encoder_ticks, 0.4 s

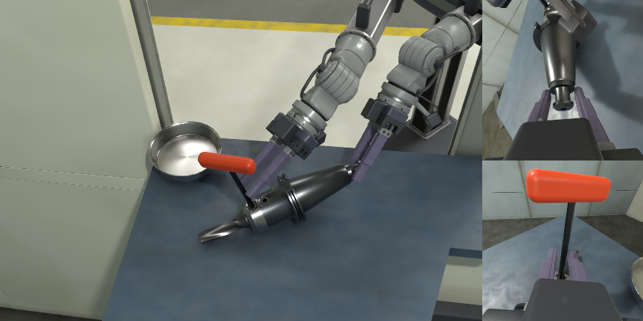R joints -29 117 157 -39 -36 48, 852 171 121, 89 7 -46, 5 -100 -6, 17. L joints 4 13 20 -8 -43 -35, 655 232 69, 72 14 -68, -35 -77 -53, 35. Torso joints 691. Camera 1184 698 930, -34 -55 -76, -81 58 -6
1722,117,157,1610,1642,2600,17,2089,13,20,1956,1558,1648,35,691

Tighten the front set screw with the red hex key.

1795,110,150,2100,1750,2075,17,2088,13,20,1956,1561,1648,0,691
